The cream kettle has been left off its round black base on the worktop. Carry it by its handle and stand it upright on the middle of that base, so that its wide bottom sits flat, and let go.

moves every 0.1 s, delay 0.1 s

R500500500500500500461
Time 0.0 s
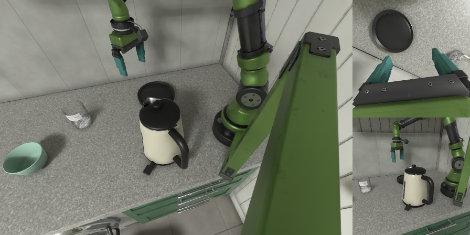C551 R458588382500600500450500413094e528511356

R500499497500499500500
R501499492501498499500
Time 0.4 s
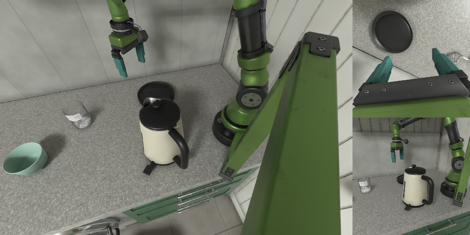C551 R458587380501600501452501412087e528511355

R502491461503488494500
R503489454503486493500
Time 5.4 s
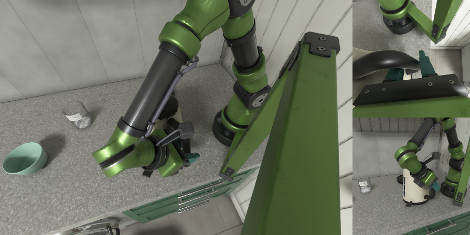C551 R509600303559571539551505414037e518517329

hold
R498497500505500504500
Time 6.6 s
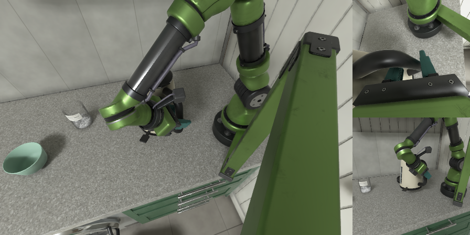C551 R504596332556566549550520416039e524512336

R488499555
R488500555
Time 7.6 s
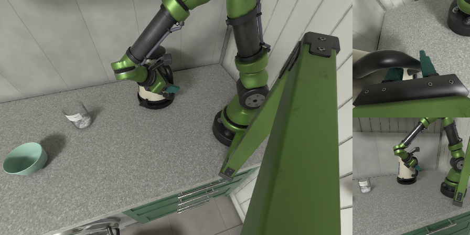C551 R496601373556566550549522416040e523513347

R498497500
hold
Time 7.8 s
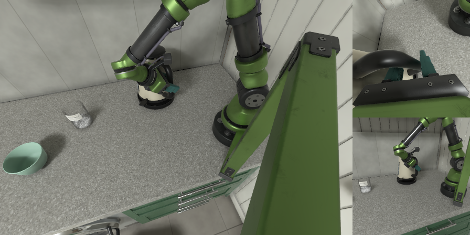C551 R496601373556566550549522416040e523513347

hold
hold
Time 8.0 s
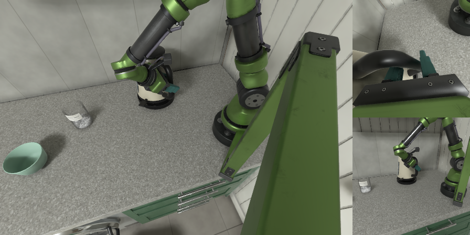C551 R496601373556566550550522416040e523513347

hold
R498496500
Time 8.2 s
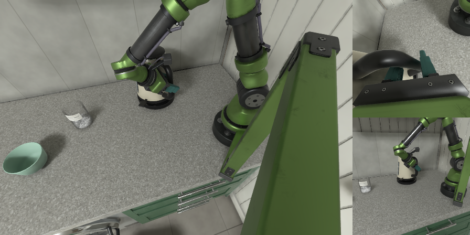C551 R496601373556566550550522416040e523513347

hold
hold
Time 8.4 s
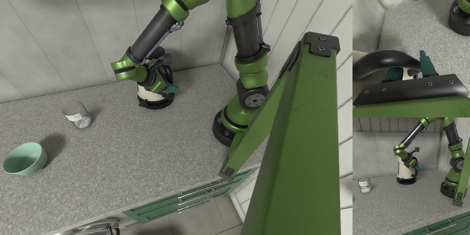C551 R496601373556566550550522416040e523513347

R498497501
R499498503506500503500
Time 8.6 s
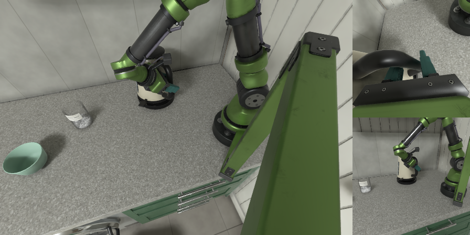C551 R496601373556566550550522416040e523513347

R501499504507500503500
R501502503508500503500
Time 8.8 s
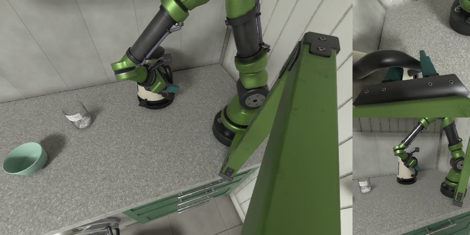C551 R496601374556565552550524417040e522513347

R501505501509500503500
R501507501
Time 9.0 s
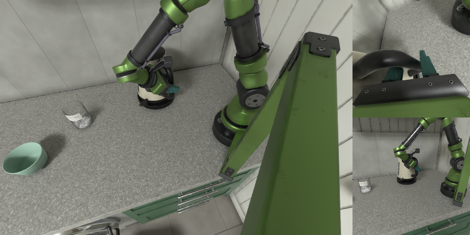C551 R496602375556563554550527417040e522513347

R500508501
R499507500
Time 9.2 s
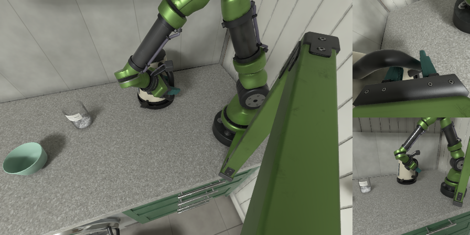C551 R497605375556562555550528418040e520514347

R499504500
R498501500
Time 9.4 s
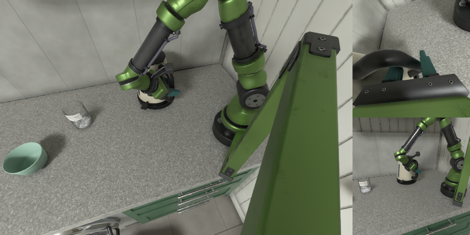C551 R497607375556562556550529418040e519515347

hold
hold
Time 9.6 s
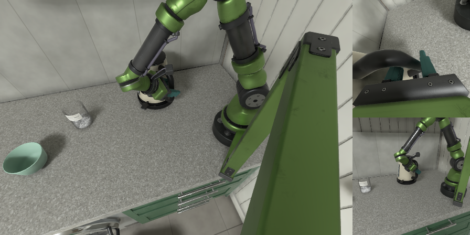C551 R497607375556561556550529418039e518515347

hold
R500501501499501500515
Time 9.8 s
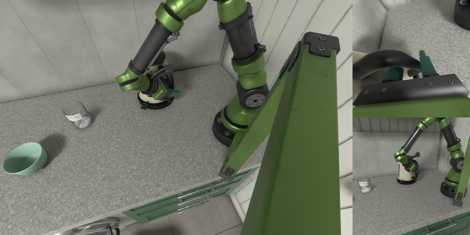C551 R497607375556561556550529418039e518515347

hold
R500501501501500501500
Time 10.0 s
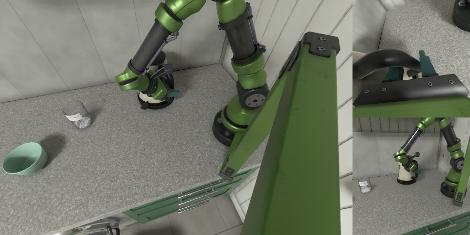C551 R497607375557562554550526417038e518515347

hold
hold
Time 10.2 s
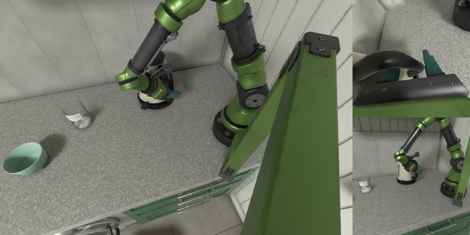C551 R497607375557561555550527418054e517516348

hold
R498498498
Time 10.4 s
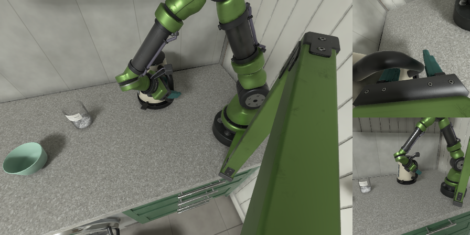C551 R497607375556561555550528418054e517516347

R496495495
R491490490
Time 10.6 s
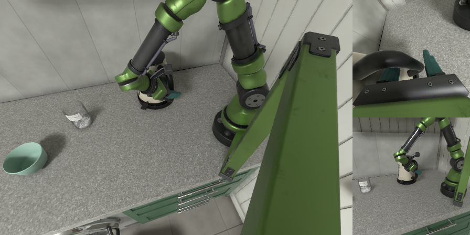C551 R496607374556562555549528418054e518515347

R485483484
R481478477
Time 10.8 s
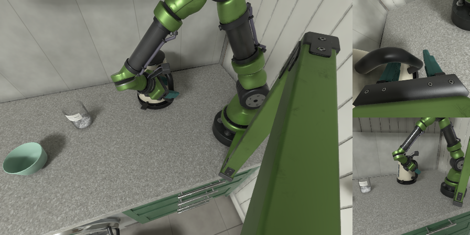C551 R494604372556562555549528418054e518515347

R480474472
R483474470500500500539
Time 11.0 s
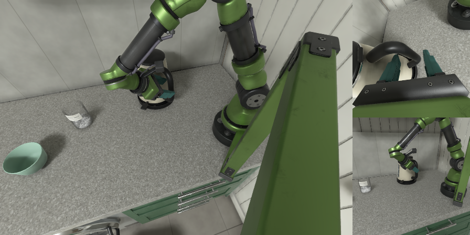C551 R490599366556562555550528418054e518515345

R488478472
R493484478
